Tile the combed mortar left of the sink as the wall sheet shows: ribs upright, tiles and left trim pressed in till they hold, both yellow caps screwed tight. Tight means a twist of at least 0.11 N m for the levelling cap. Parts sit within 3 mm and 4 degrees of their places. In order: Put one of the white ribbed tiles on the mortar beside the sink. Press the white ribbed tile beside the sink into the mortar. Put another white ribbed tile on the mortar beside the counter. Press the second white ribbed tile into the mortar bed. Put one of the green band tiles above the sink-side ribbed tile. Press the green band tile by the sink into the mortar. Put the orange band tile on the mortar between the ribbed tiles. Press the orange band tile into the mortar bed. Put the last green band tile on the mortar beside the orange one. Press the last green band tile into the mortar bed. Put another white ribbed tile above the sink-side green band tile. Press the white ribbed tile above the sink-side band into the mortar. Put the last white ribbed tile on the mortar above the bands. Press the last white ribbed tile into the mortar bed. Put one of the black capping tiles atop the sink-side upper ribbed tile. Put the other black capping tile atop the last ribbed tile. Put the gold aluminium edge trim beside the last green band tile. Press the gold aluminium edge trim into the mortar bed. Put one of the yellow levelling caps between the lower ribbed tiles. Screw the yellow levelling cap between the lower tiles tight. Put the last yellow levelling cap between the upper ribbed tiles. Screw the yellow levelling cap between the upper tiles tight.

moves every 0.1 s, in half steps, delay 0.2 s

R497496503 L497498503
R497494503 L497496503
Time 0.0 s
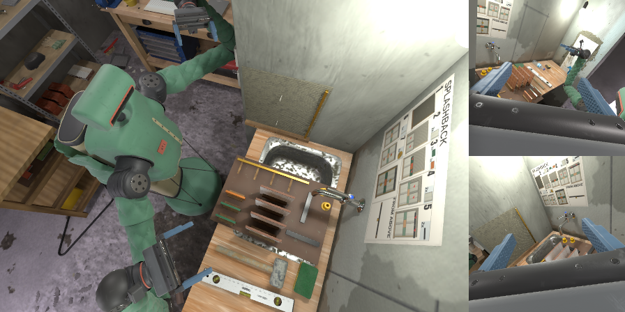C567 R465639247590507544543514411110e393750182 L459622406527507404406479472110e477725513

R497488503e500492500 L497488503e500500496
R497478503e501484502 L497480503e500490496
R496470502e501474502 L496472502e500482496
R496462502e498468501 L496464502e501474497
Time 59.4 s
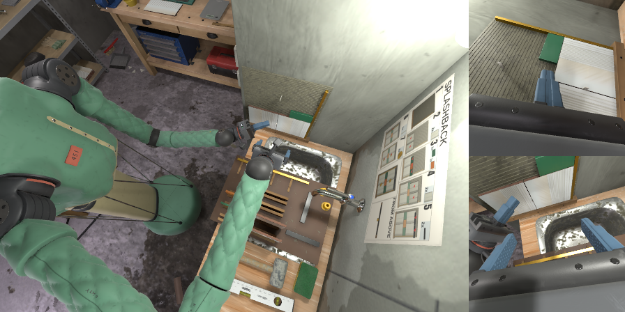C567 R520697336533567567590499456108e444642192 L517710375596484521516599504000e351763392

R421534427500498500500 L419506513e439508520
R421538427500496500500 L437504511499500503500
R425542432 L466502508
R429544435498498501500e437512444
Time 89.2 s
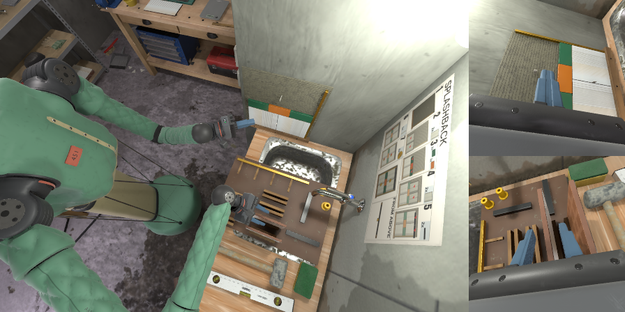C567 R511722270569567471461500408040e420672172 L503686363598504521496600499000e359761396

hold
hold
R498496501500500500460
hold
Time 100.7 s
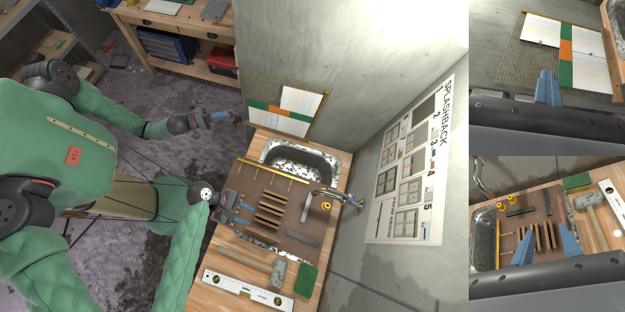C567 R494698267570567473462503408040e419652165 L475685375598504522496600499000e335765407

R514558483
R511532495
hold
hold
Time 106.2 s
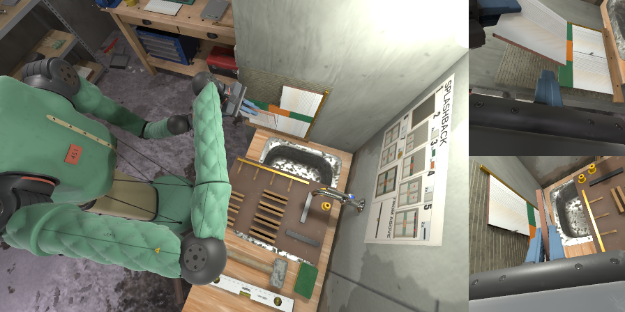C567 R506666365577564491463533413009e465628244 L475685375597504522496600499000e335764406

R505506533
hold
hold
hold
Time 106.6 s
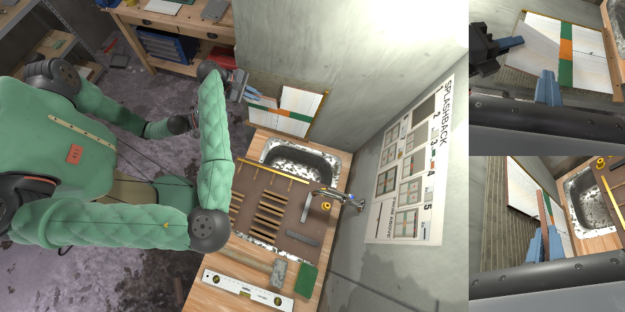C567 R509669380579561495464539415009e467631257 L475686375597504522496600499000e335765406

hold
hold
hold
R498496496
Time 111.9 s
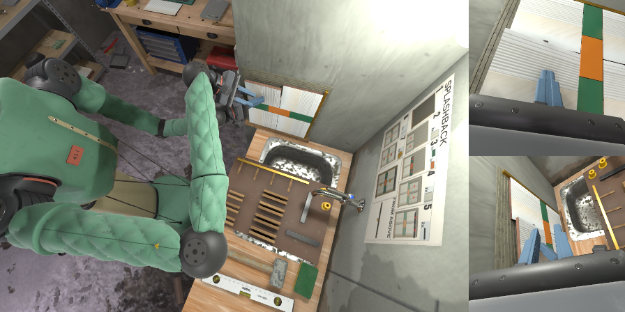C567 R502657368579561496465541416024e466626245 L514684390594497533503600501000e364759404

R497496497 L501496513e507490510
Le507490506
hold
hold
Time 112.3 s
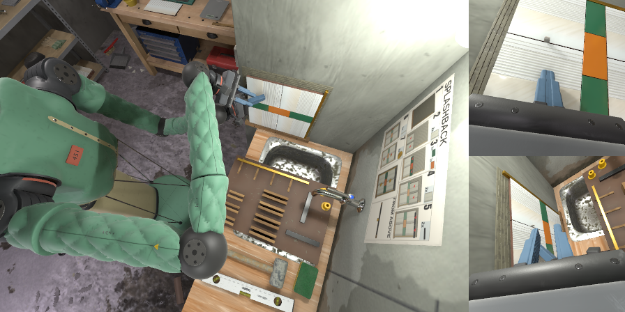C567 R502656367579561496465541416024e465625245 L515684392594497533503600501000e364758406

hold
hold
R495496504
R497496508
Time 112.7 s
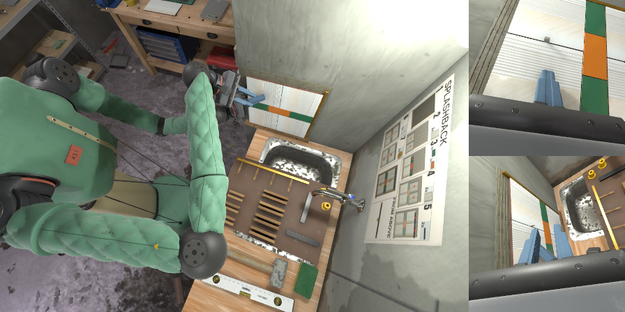C567 R502657368579561496465541416024e466625245 L515684392595497532503600501000e364757407

hold
hold
hold
R512518477498488501520 L477504492
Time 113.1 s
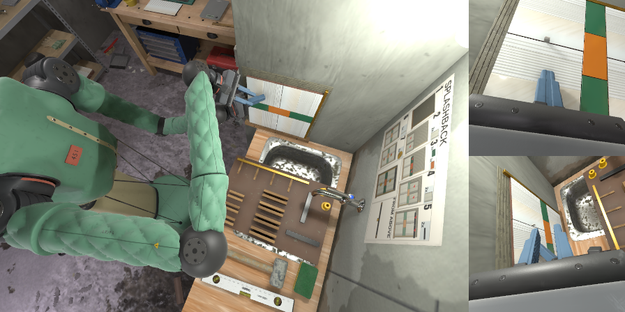C567 R502656368579561496465541416024e466625246 L515684392595497532503600501000e364757407

R530540452497476503500 L448510474501500497500e464516487
R540552431496468506500 L427522466505506496500e436520508
R543554423496464506500 L419534474509512496500e415520530
R541552424495464504500 L417542483510514493500e403514544
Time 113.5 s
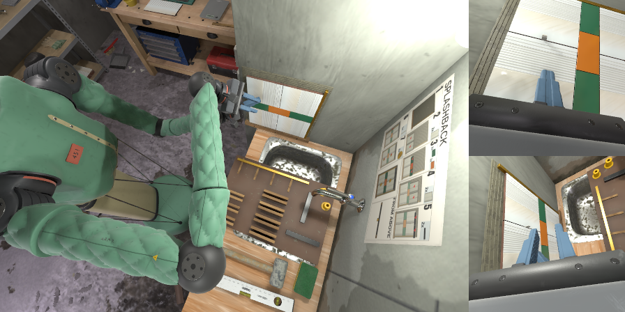C567 R507663363578562505475538411038e464628237 L508686389595496532504600502000e359759405

R540556426495464504500 L417548494512514493500e398510552
R544558429494464502500 L419552500512516493500e396504553
R544556431494464502500 L422552501510516493500e399498548
R544556429493462503500 L425552502510516493500e397494540
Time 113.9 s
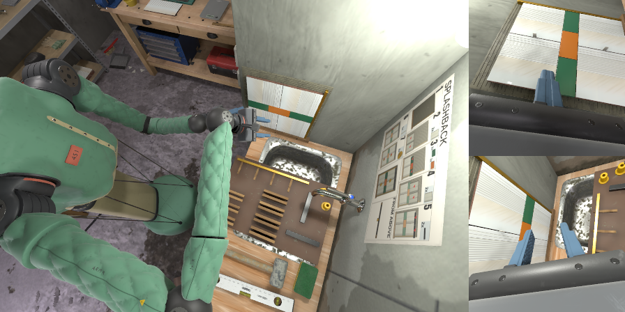C567 R517675345572565523498534406044e456633212 L490697386597489521509599510000e337763414

R542556425492462501500 L424550500510516493500e401492529
R543556423493464499500 L433544500509512496500e415492521
R542556425495464498500 L449530498507510497500e441492510
R542556425495462498500 L471516499e471496504
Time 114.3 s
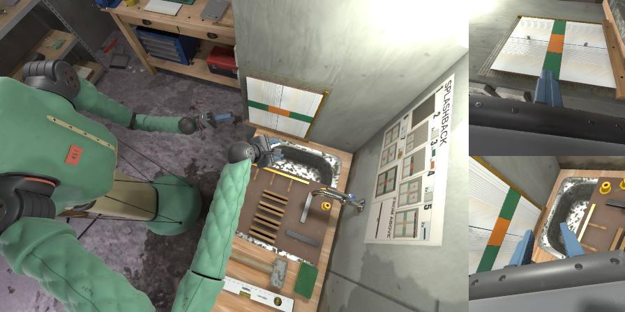C567 R527688329563568538524529407044e446636194 L474708385598484508514598516000e312762423

R540554426492464497500 Le499500498
R538552427492464492500
R536550430492464492500
R533546434493466490500
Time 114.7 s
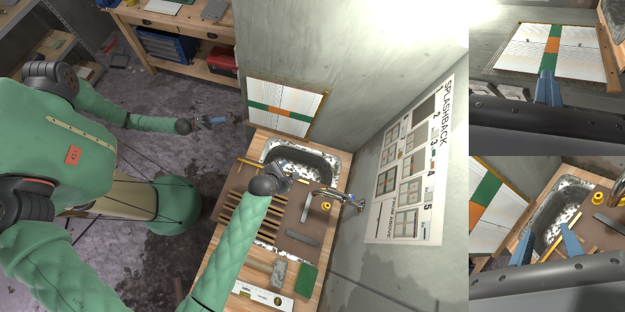C567 R537701313552569550549524416044e439636184 L469711385599483504516597518000e302761424

R528540438493470490500
R526542439493470490500
R528542438493468488500
R531548435494468485500
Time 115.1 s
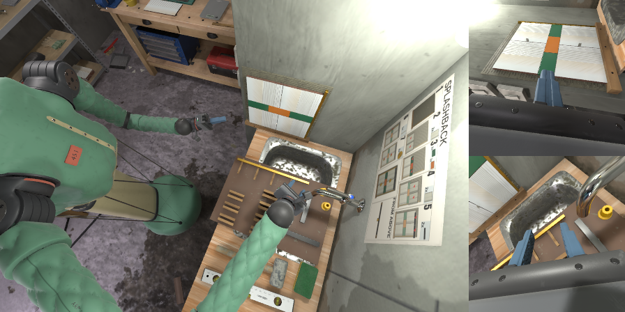C567 R544712298544568559570516430044e435638179 L469711385598483505516597518000e302761424

R533552436494466485500
R532564443494468487500
R531578465495472489500
R525582487496480491500
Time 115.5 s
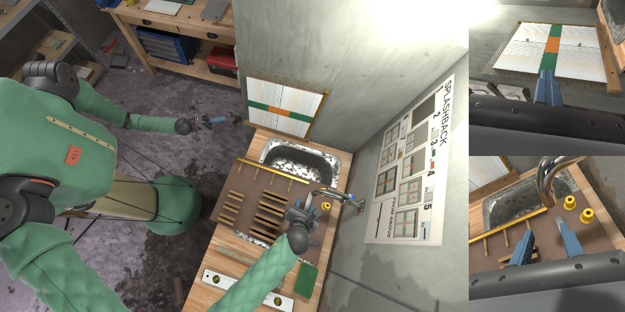C567 R552723283534567566586505450044e432652178 L469711385599483505516597518000e302761424

R518574507498490494500
R509548516
R502518510497500499500
R497500503
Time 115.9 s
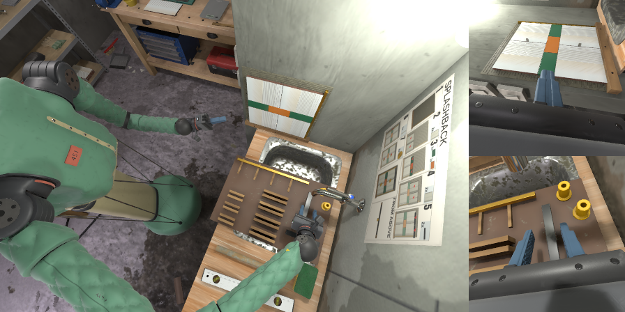C567 R558741281529566569592501460044e434667185 L469711385599483505516597518000e302761424

hold
hold
hold
hold
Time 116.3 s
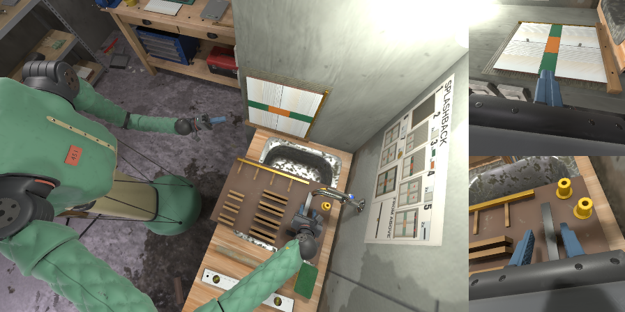C567 R558742281529567568592500460044e435668186 L469711385598483505516597518000e302761424

R499496503 L501500506
hold
R498494501 L497498503
hold
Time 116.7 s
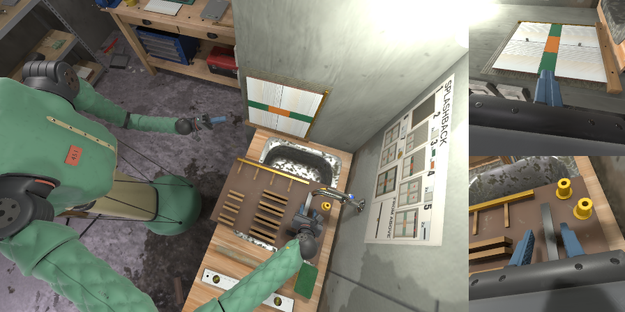C567 R558742282529567568592500460044e435668187 L469712385598483505516597518000e302761424

hold
R501520513
R505544522e520532542
R507548525e519534544
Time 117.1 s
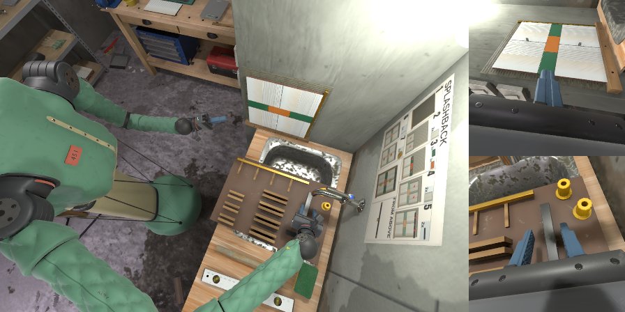C567 R559742282530567568592500460044e435668186 L469711385598483505516597518000e302761424

R506536519502500499500e517532539
R500520511
hold
L496496502
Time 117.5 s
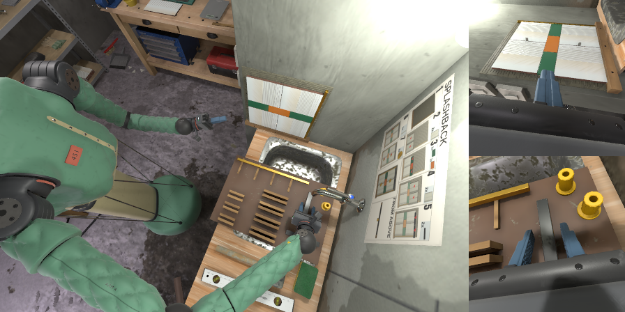C567 R560753286529566569592501461044e437673192 L469712385599483505516597518000e302761424

hold
R498496501500500500460
R499498503500500500460
R499498503498500501460
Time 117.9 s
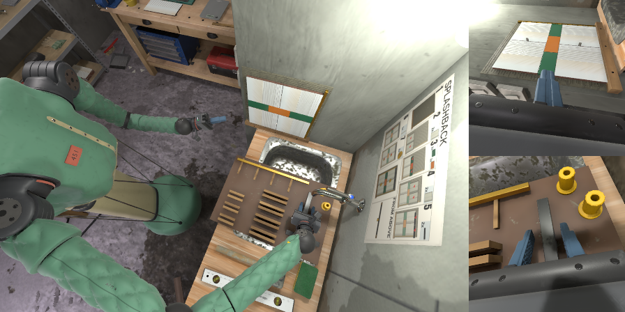C567 R560753286529566569592500461044e437674193 L469711385598483505516597518000e302761424

R499496503498500501460
hold
hold
hold
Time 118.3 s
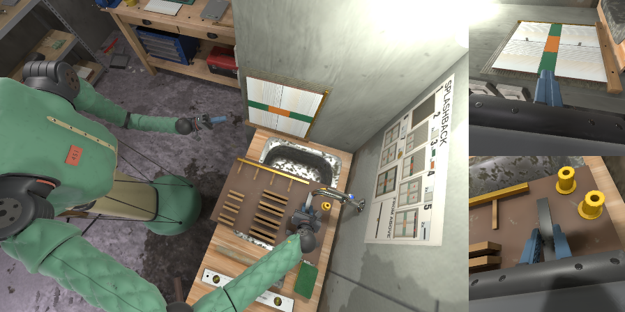C567 R560753286529567568592501461021e438674193 L469712385598483505516597518000e302761424

hold
hold
hold
R496494502
R496494500
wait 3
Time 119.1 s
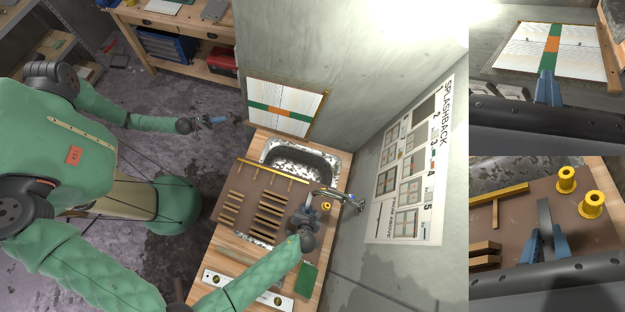C567 R560753286529567568592501460021e438674193 L469712385598483505516597518000e302761424

R494458496
R491420493503502501500
R483410507511510506500
R477424527520518511500
R476440541526522515500
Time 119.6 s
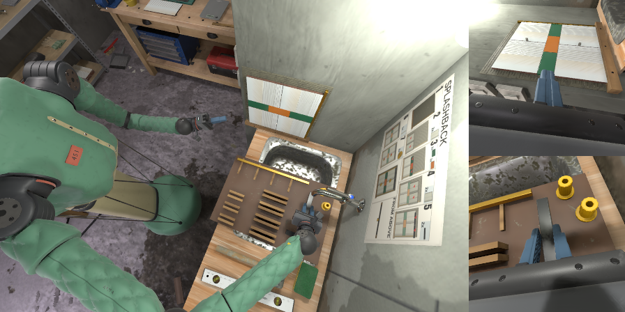C567 R560745285529566569592501460021e437669189 L469712385598483505516597518000e302761424

R478456546526522515500
R479466548526522515500
R481464547526522515500
R478462546527522517500
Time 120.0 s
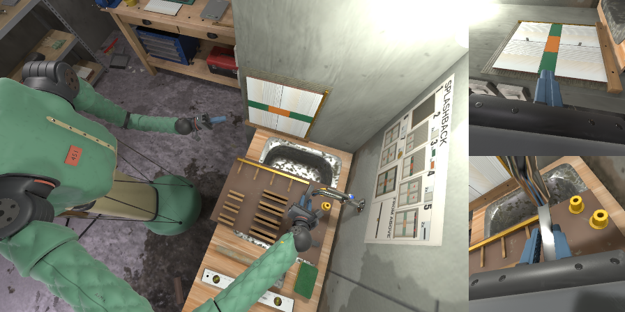C567 R555732292534558574583518448021e434666184 L469711385598483505516597518000e302761425

R478462546526522515500
R479464544525522513500e504496505
R478462546528524514500
R481460547528524514500
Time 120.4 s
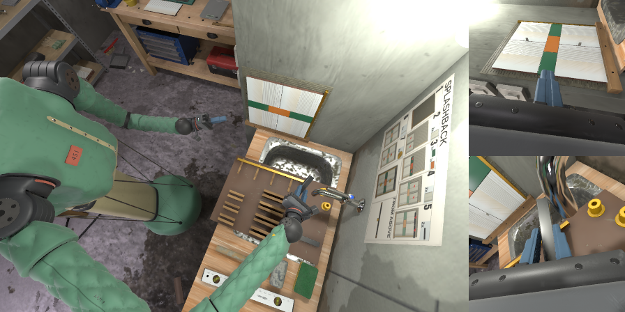C567 R551725302541547578570539440021e433665183 L469712385598483505516597518000e302761424

R481460547526522515500
R483456546525522513500
R481454547527522512500
R481450547527522512500
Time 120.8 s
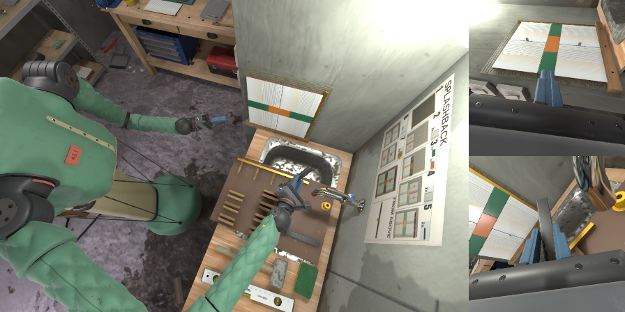C567 R547718311550536579554558439021e434660182 L469712385598483505516597518000e302761424

R481448547528524514500
R485446546527524512500
R485446546526524511500
R485442546526524511500
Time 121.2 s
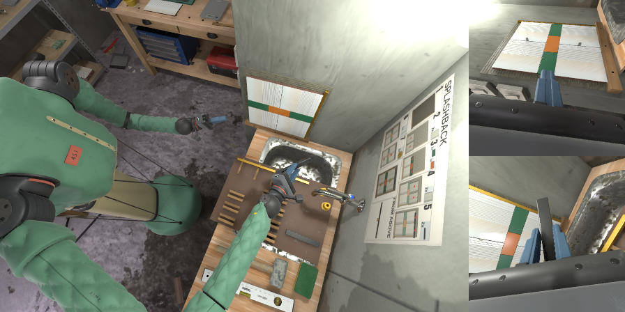C567 R544708321561526575536575445021e439650185 L469711385598483505516597518000e302761424

R486438543527524508500
R487434545529524507500
R487430547529524507500
R489426546527524506500e526502541
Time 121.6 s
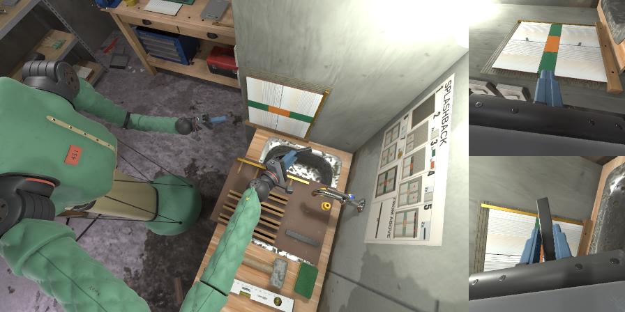C567 R541696331572517567520588457021e443644190 L469712385598483505516597518000e302761424

R491424550526526504500e532500549 Le510502502
R493424555528526503500e536502559
R497424560528524503500e536506565
R503424568526524504500e541506580
